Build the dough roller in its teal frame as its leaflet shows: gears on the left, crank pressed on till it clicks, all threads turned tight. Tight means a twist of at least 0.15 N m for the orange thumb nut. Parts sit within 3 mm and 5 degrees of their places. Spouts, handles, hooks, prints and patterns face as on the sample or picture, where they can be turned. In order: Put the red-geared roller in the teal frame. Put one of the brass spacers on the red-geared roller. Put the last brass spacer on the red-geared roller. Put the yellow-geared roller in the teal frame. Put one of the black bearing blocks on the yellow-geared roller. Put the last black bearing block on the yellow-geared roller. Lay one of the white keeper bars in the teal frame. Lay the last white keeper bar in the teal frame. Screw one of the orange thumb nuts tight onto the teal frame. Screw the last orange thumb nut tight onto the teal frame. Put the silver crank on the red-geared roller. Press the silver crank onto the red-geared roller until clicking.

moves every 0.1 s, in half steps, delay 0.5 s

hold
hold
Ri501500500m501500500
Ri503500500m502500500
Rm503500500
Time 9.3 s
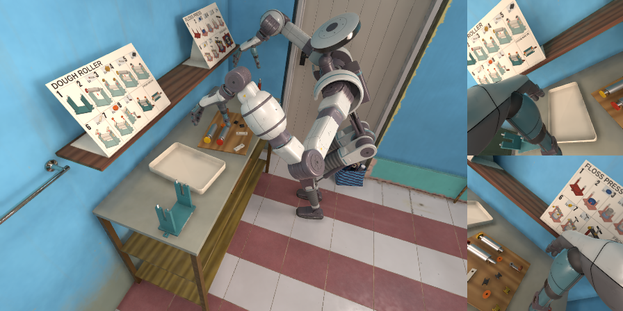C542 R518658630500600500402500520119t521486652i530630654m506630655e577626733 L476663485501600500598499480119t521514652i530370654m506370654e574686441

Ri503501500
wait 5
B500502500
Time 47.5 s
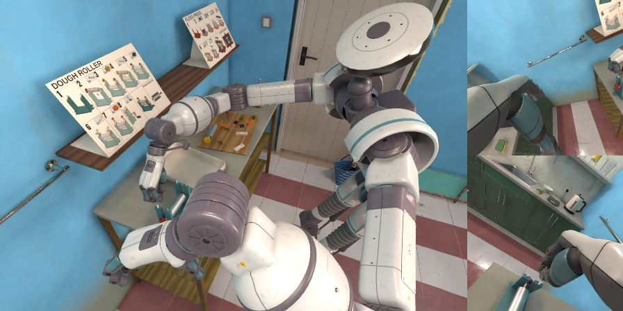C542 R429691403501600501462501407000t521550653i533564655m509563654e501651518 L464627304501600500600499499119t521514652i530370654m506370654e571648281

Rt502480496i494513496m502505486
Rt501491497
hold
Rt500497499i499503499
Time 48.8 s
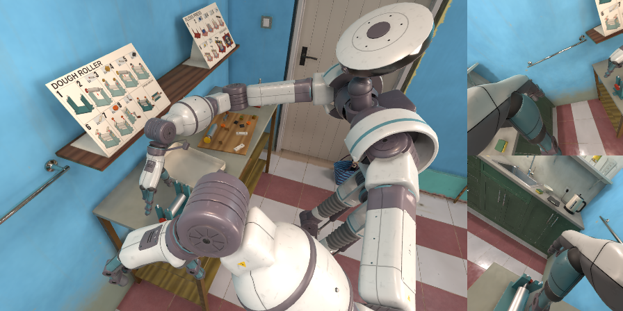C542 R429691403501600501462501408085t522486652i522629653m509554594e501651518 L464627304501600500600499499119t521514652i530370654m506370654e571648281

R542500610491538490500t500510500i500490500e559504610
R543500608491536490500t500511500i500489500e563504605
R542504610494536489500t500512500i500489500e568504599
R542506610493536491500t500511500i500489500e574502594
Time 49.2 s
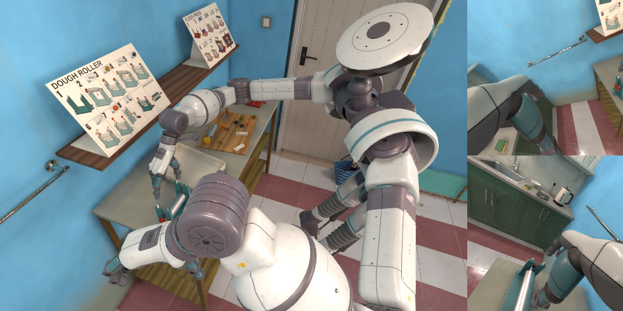C542 R436691421504600496445499417065t522501653i522619655m509554594e506652536 L464627304501600500600499499119t521514652i530370654m506370654e571648281

R542506610490536492500t500509500i500489500e581500593
R544512610490536492500t499508500i500489500e586502591
R544516610491536494500t500499500i500498500m500500499e592500587
R542520610491536496500t500504499i500495499m500500497e599496581
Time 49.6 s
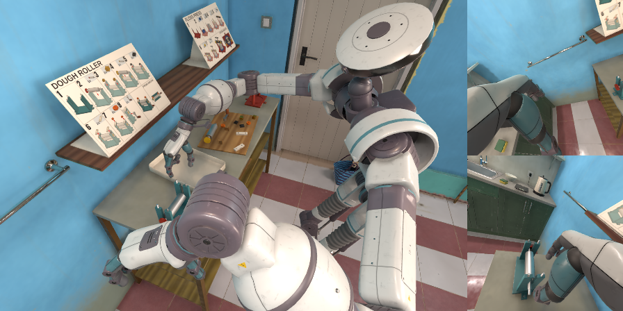C542 R445691443508599488424498435046t522513653i522606654m509554594e519653561 L464627304501600500600499499119t521514652i530370654m506370654e571648281

R543524608489536496500t500499500i500498500m500501500e603492576
R545524609489536496500t500503500i500496500
R546526607489536496500i500499500m500500501
R543524608490536498500t501507499i501494499m500500497
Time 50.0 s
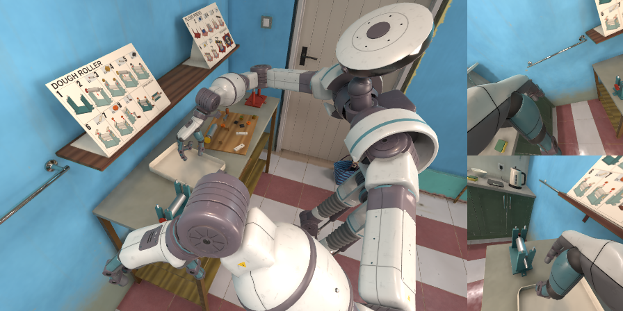C542 R454693466509597479409499458028t521524653i522592655m509554594e536654581 L464627304501600500600499499119t521514652i530370654m506370654e571648281

R546526607490536498500t500501500i500499500m499500500
R546524607490536498500t500502500i500498500m499500500
R546524607491536501500t499498501i499502501m500500502
R546526607490536504500t500503500i500498500m501500500
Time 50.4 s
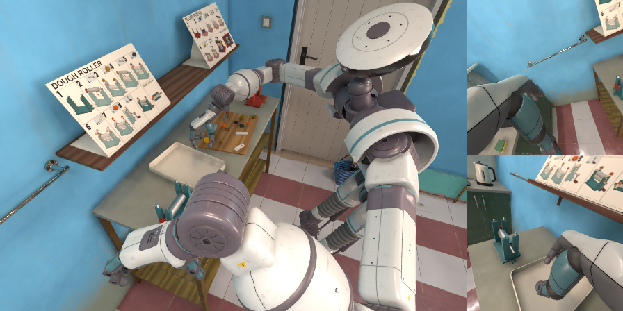C542 R463698489504595469401499483027t521525653i522590654m509555593e558653597 L464627304501600500600499499119t521514652i530370654m506370654e571648281

R546526607491536507500t500499500i500501500m501500501
R546524607491536507500t500499500
R546524605493536508500
R546526605493536508500
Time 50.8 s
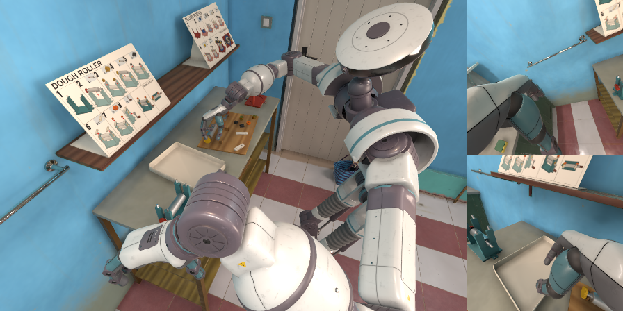C542 R472702511496592462400499510023t522528653i522588654m508554592e581647609 L464627304501600500600499499119t521514652i530370654m506370654e571648281

R547526603491536507500
R547526603491536507500e563444499
R546524605493536508500e560458496
R546524605493538508500e553464496
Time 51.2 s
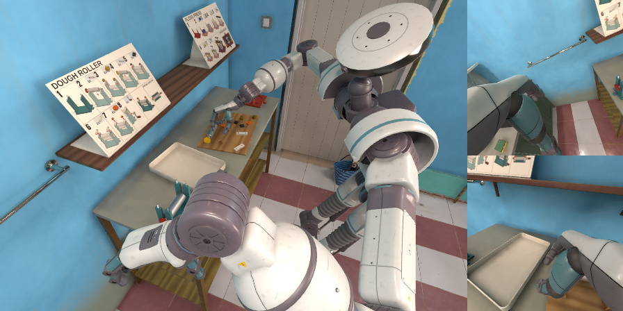C542 R481707534480589459407496536023t522528653i522588654m509554593e603635615 L464627304501600500600499499119t521514652i530370654m506370654e571648281

R547526603491538507500
R544524604491538507500
R544528604491536507500
R544524604493536508500
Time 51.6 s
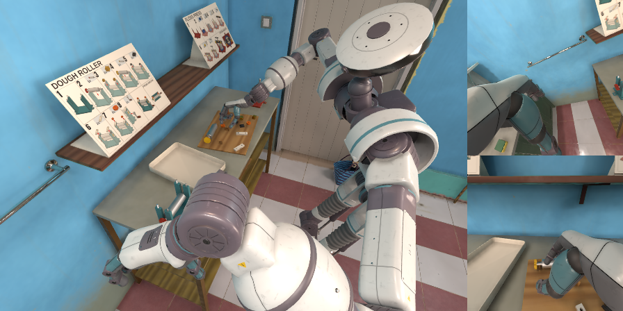C542 R491712556465585460419494559024t521527653i522589654m509554593e618621616 L464627304501600500600499499119t521514652i530370654m506370654e571648281

R545526602493538508500
R544526600493538508500
R537520586493532508500
R531516573495526507500e525510497
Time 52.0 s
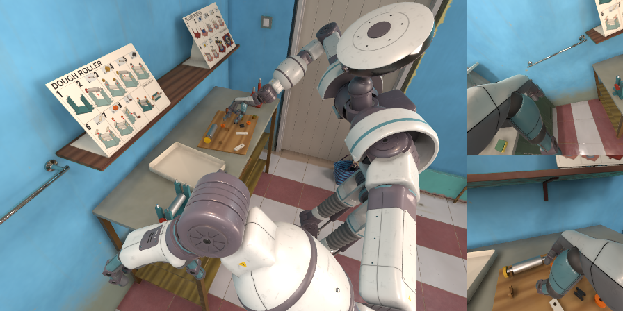C542 R500717578450580466439495579024t521527653i522589654m509554593e629614615 L464627304501600500600499499119t521514652i530370654m506370654e571648281

R528516565496524505500e534524496
R523522555497520503500e534538496
R520532542497516501500e527546498
R514536536497514501500e522552498
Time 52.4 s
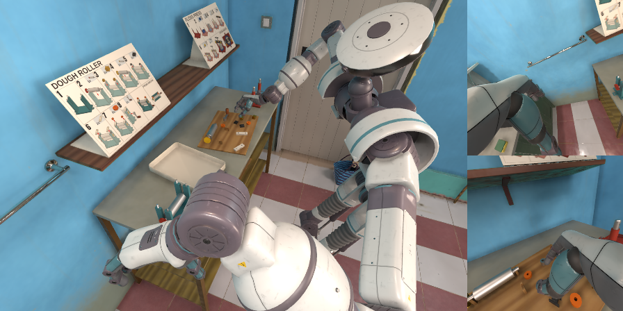C542 R508722600438575476461497592024t521527653i522589654m509554593e635611614 L464627304501600500600499499119t521514652i530370654m506370654e571648281

R508540523e515544500
R504540510499504502500e506538500
R502526501e500528500
hold
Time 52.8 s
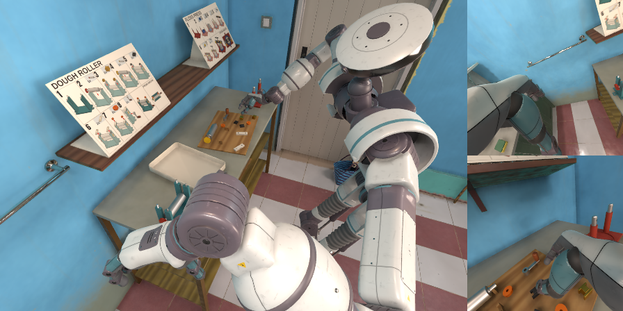C542 R514726613432572484476499597024t521527653i522589654m509554593e641615613 L464627304501600500600499499119t521514652i530370654m506370654e571648281

hold
hold
R501500496500510494500
R502500494498524488500
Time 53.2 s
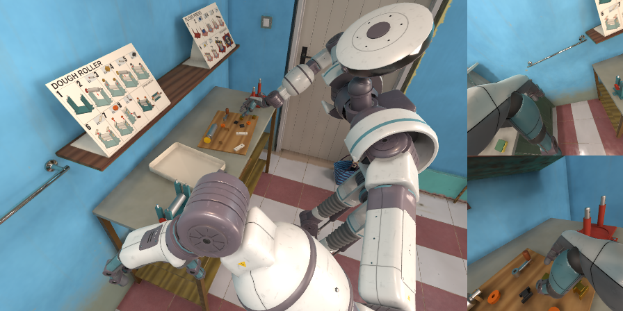C542 R515734617430570487481500598024t521527653i522589654m509554593e644625613 L464627304501600500600499499119t521514652i530370654m506370654e571648281

R504500491497532486500
R506500490499534482500
R505500487500536483500
R504500489499538482500
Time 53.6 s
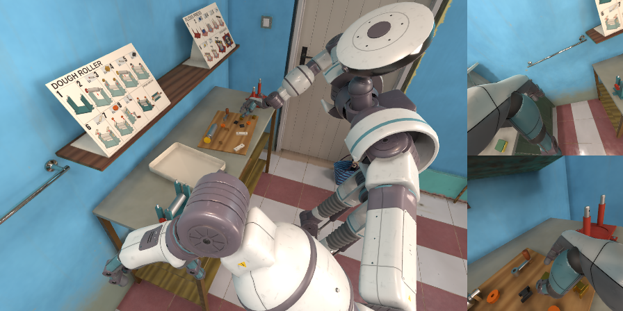C542 R516735617430571487482500598024t521527653i522589654m509554593e644626613 L464627304501600500600499499119t521514652i530370654m506370654e571648281

R504500489499538482500
R504498491499536482500
R504500491500530485500
R500500494499524487500
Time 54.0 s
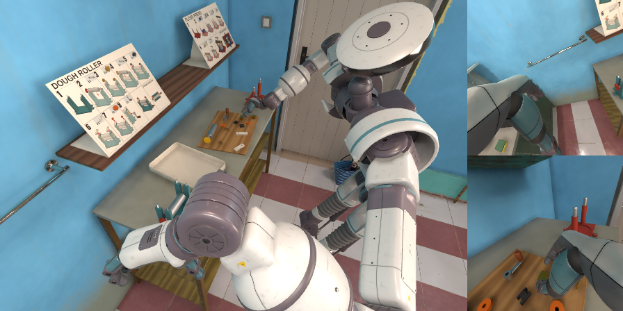C542 R517735616437578501505502600024t521527653i522589654m509554593e638626614 L464627304501600500600499499119t521514652i530370654m506370654e571648281

R501500496499514491500
hold
hold
hold
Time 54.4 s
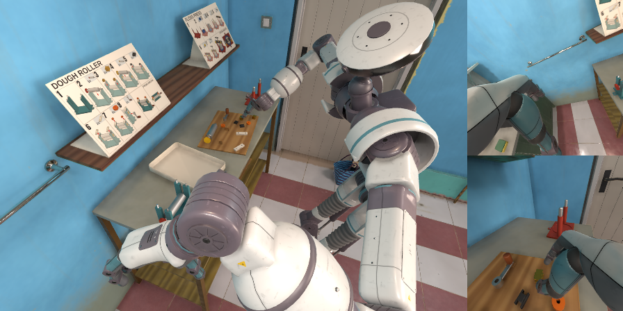C542 R519735615448584515530501595024t521527653i522589654m509554593e627628616 L464627304501600500600499499119t521514652i530370654m506370654e571648281

R497508507500488500500
R495516513500478500500
R498514510500482500500
hold
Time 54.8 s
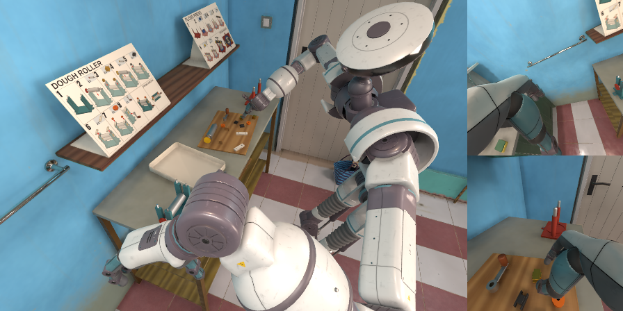C542 R519735614454587519538500592024t521527653i522589654m509554593e621629616 L464627304501600500600499499119t521514652i530370654m506370654e571648281

hold
hold
R494512504500494500500t500502500
R488524508500488500500t500505500i500497500
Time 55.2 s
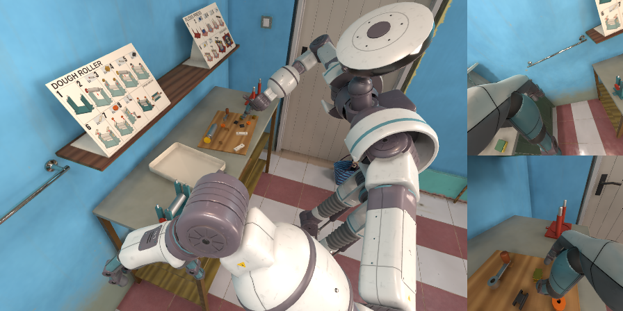C542 R518737615452587515529500596024t521527653i522589654m509554593e623629616 L464627304501600500600499499119t521514652i530370654m506370654e571648281

R488526508
R489522506500496500500t500504500i500497500
R493514501t500504500i500497500
R496508500t500504500i500497500
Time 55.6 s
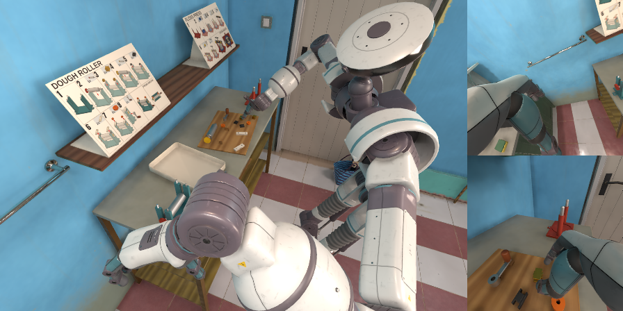C542 R518737615452587514527500596024t521527653i522589654m509554593e624629616 L464627304501600500600499499119t521514652i530370654m506370654e571648281

Ri501497500
Rt499504500i500497500
Rt499504500i500497500
Rt499504500i500497501
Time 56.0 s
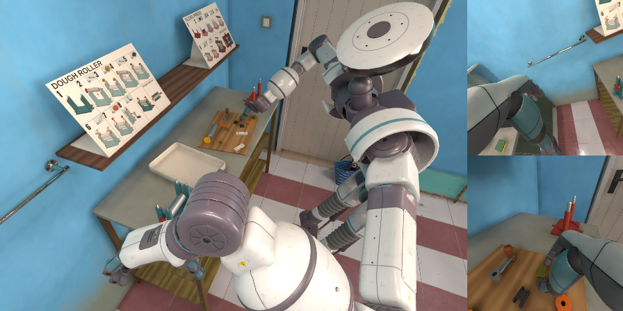C542 R516742617451587511522500598018t522532653i522586654m509554593e621629616 L464627304501600500600499499119t521514652i530370654m506370654e571648281

Rt500506500i501496501
Rt500502499i500499500
Rt500507498i501495498m500500499
R499504504t500512497i501491497m500499496
R499502504t501516496i502487496
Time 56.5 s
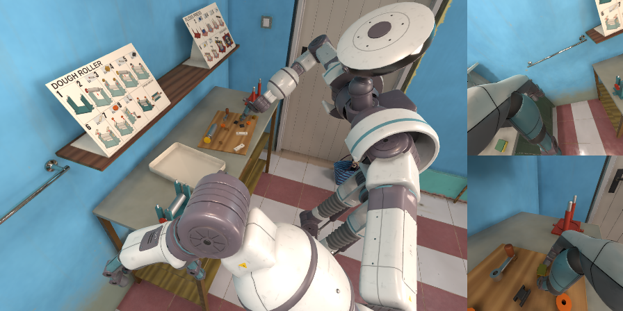C542 R516742616451587511522500598014t522534654i523582654m509554593e621629616 L465627304501600500600499499119t521514652i530370654m506370654e571648281

Rm500500496
Rt501515496m500500496
Rm500500496
Rt500511497i501491498m500500496
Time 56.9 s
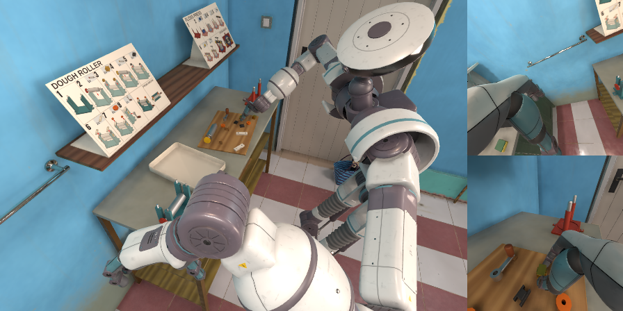C542 R516742616451587510522501598013t522534654i523581655m509554593e621629616 L465627304501600500600499499119t521514652i530370654m506370654e571648281

Rt500509498i501493499m500500496
Rt500505499i500497500m500500496
R500498500t500506499i501495499m500500496
R500484500501498496500t500505499i501495499
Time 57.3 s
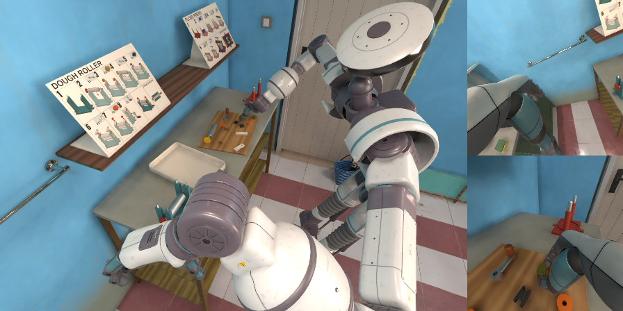C542 R515742617451587511522500598008t522538653i524578654m509554588e621629616 L464627304501600500600499499119t521514652i530370654m506370654e571648281

R497468501503496488500m500501498
R495468502504492478500m500502499
R494478500506490470500
R494488500506488464500t501507498i501494498
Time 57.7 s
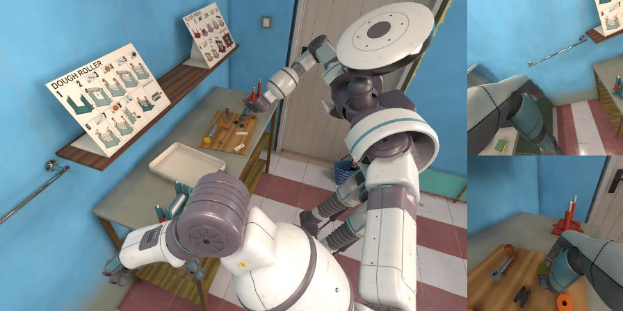C542 R515742617451587511522500598009t522538653i523579655m509554583e621629616 L464627304501600500600499499119t521514652i530370654m506370654e571648281

R491492501507486462500t501508498i501492498m500500499
R490494503506486464500t501510498i501491498
R493496501506488464500t501511497i501490497
R493496501508488464500t501512497i501488497
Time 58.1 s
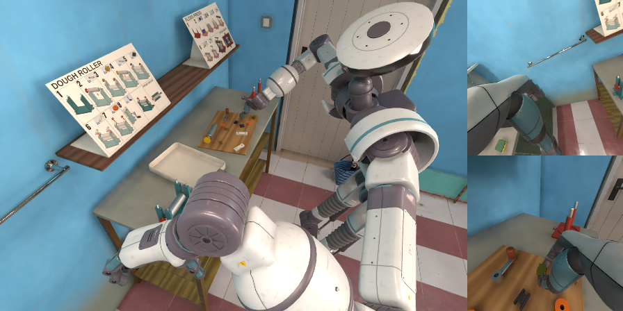C542 R515738617458590511519497598009t522537653i524580655m509555580e622629616 L464626304501600500600499499119t521514652i530370654m506370654e571648281

R494498500508486464500
R492498499508486464500i502488497
R492496499506488464500
R492498499506488464500
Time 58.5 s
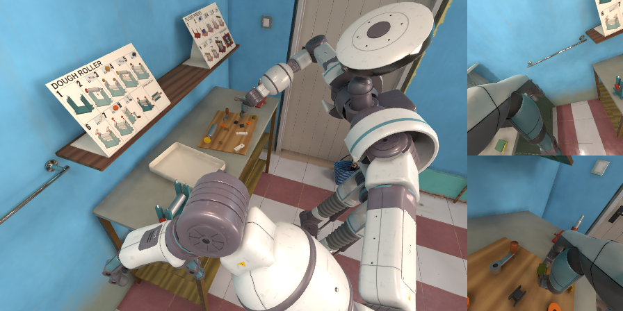C542 R515736617482598512507489599009t522538653i523579655m509556579e616629616 L464627304501600500600499499119t521514652i530370654m506370654e571648281

R494498500506488464500
R494500500509486463500e445504493
R494498500508486464500
R491498501508486464500
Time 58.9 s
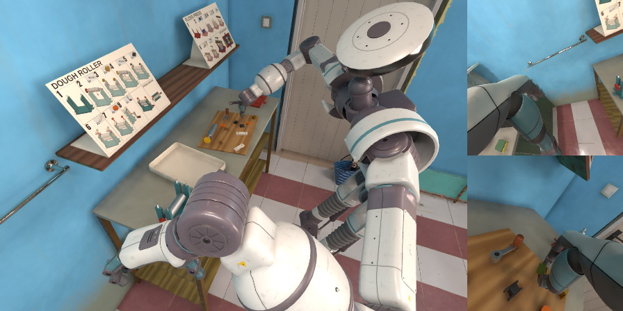C542 R515736618506598517494483598008t522538653i523579655m509555579e607631616 L464627304501600500600499499119t521514652i530370654m506370654e571648281

R492500499506488464500
R494502500506488464500
R494500498506488464500
R496502499509486463500
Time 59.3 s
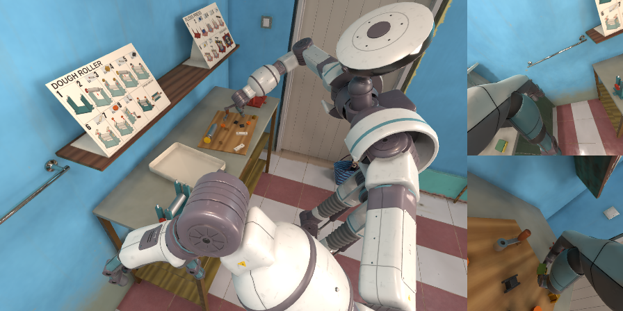C542 R514735618530592523481482596008t522538653i524579655m509555579e597633614 L464627304501600500600499499119t521514652i530370654m506370654e571648281

R494502498508486464500
R496508499506486464500
R496514499505488465500
R496524499505492476500e457510483
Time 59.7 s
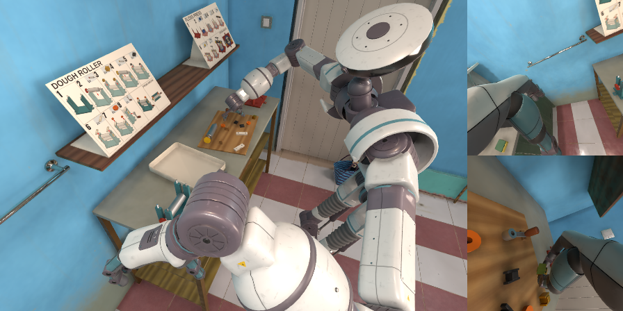C542 R514735618551580531467485593008t522538653i524579655m509555579e586634612 L464627304501600500600499499119t521514652i530370654m506370654e570648281

R498528499503496488500e468506487
R500520500t502512497
hold
hold
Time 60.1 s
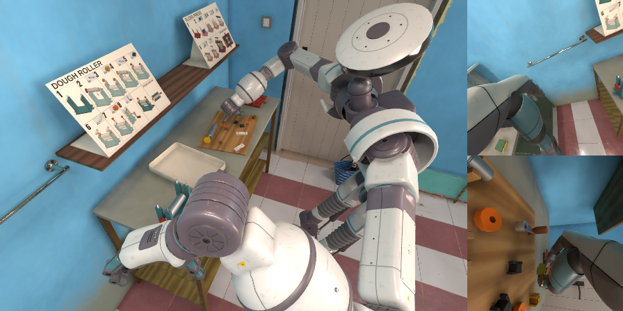C542 R514734618566563541455491589008t522538653i524579655m509555579e576636609 L464627304501600500600499499119t521514652i530370654m506370654e570648281

hold
R500500500
R500504500
R500506500
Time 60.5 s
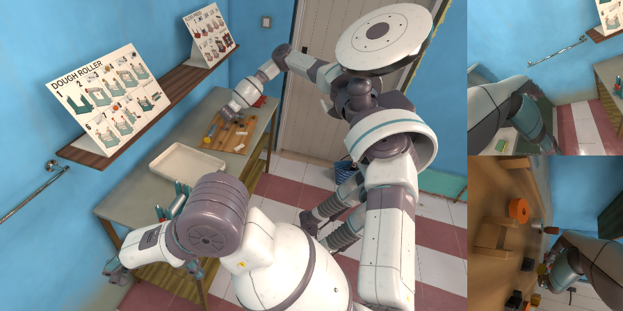C542 R513739618572553545450494587008t522538653i524579655m509555579e569638606 L464627304501600500600499499119t521514652i530370654m506370654e570648281

R500506500
R500506500
R500506500
R500506500
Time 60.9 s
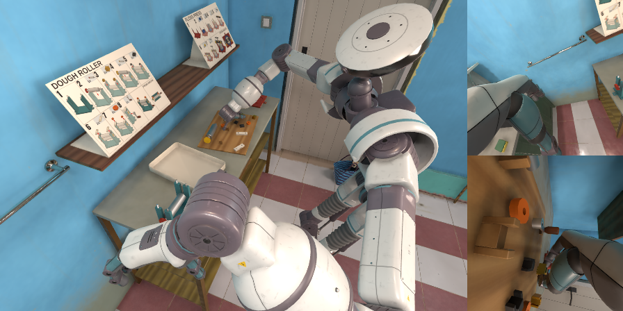C542 R513739618572554545450494587008t522538653i524579655m509555579e570638606 L464627304501600500600499499119t521514652i530370654m506370654e570648281

R500506500
R500506500
R500500500
hold
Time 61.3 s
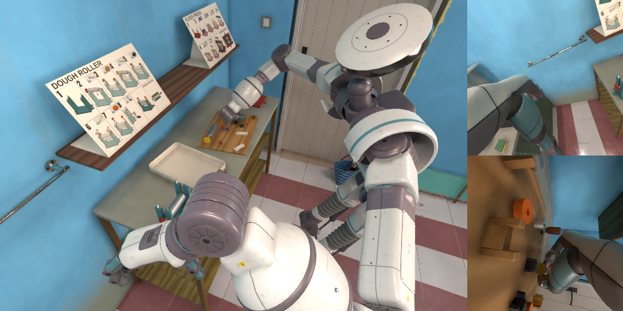C542 R513740618572554545450494587008t522538653i524579655m509555579e569639606 L464627304501600500600499499119t521514652i530370654m506370654e570648281

hold
hold
hold
hold
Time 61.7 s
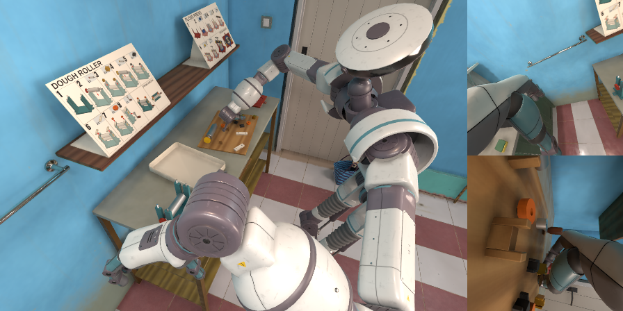C542 R513741618572554545451494587008t522538653i523579655m509555579e569639605 L464627304501600500600499499119t521514652i530370654m506370654e570648281

Rt502511497i502489497
R500500500502500501500t501505499i501495499
Rt500499500i499500500
R500500500501500498500i500501500
R500500500499500497500t500499500i500501500
hold
Rt500498500i500501500
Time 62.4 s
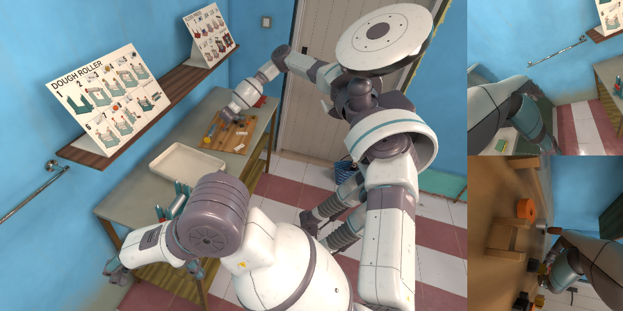C542 R513741618572554545450494587008t522538653i524579655m509555579e569639606 L464627304501600500600499499119t521514652i530370654m506370654e570648281

Rt500494500i499506500m500499502
Rt500491500i499509500m500499507
Rt500493500i499506500
Rt500497500m499500508
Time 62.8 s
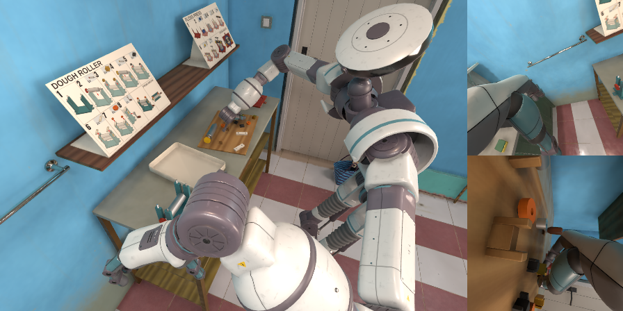C542 R513741618572553545450494587011t522536653i523581655m509555579e568639605 L464627304501600500600499499119t521514652i530370654m506370654e570648281

R500492500m499500507
R500472500m500500506
R500450500m500500503
R502434501m500500502
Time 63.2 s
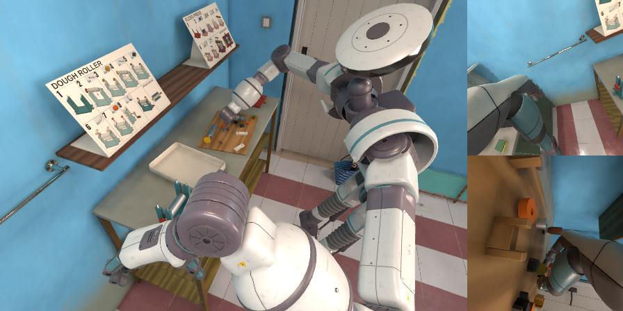C542 R513741618572553545450494587018t522532653i523586655m509555581e569639605 L464627304501600500600499499119t521514652i530370654m506370654e570648281

R500434500
R500448500500500500500
R500468500
hold
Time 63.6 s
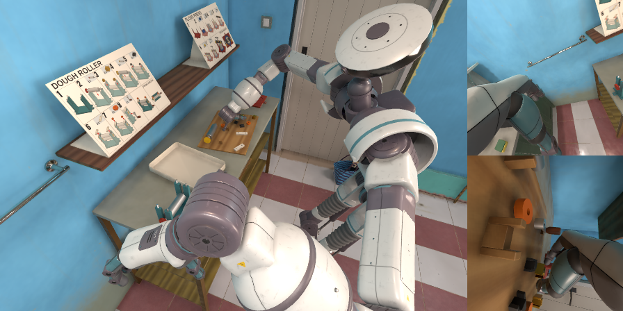C542 R513739618572553545450494587023t522528653i522588655m508554590e570639606 L464627304501600500600499499119t521514652i530370654m506370654e570648281

R499498502
hold
hold
Rt500499500i500501500m500500501
